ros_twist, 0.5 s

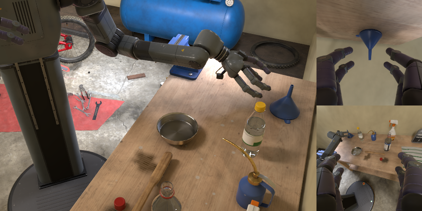R 408 -17 452, 30 75 -58, 88 -46 -13, 151, tips 22 -87 176, 22 87 176, -22 87 176, -22 -87 176. L 356 813 123, 49 70 -52, -83 56 -1, 88, tips 22 54 176, 22 -53 176, -22 -53 176, -22 53 176. Camera 1185 78 891, -71 27 -65, 35 94 0

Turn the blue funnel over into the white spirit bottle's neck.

right_twist: {linear: {x: 0.000, y: 0.000, z: 0.000}, angular: {x: 0.00, y: 0.00, z: 0.00}}
right_gripper: {position: 0.151}
right_thumb: {thumb_x: 0.000, thumb_y: 0.000, thumb_z: 0.000}
right_index: {index_x: 0.000, index_y: 0.000, index_z: 0.000}
right_middle: {middle_x: 0.000, middle_y: 0.000, middle_z: 0.000}
right_ring: {ring_x: 0.000, ring_y: 0.000, ring_z: 0.000}
left_twist: {linear: {x: 0.009, y: 0.019, z: -0.048}, angular: {x: 0.01, y: 0.03, z: 0.05}}
left_gripper: {position: 0.088}
left_thumb: {thumb_x: 0.000, thumb_y: 0.000, thumb_z: 0.000}
left_index: {index_x: 0.000, index_y: 0.000, index_z: 0.000}
left_middle: {middle_x: 0.000, middle_y: 0.000, middle_z: 0.000}
left_ring: {ring_x: 0.000, ring_y: 0.000, ring_z: 0.000}
